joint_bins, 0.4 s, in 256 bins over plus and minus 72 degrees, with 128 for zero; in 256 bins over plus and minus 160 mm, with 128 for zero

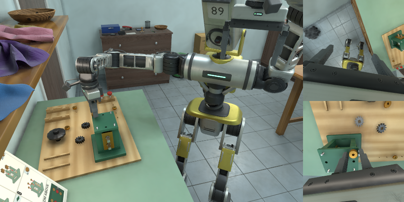R joints 88 79 -73 98 -88 105 -124, 395 -439 992, 0 0 -100, -60 -80 0, 32. L joints 160 4 -139 56 -17 110 -148, 392 94 1305, 0 0 -100, 0 -100 0, 110. Torso joints 368. Base. Camera 969 80 1486, -78 -35 -51, -40 91 0

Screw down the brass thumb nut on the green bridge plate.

127 127 129 127 128 129 104 0 128 128 128 128 128 128 128 255 128 128 128 128
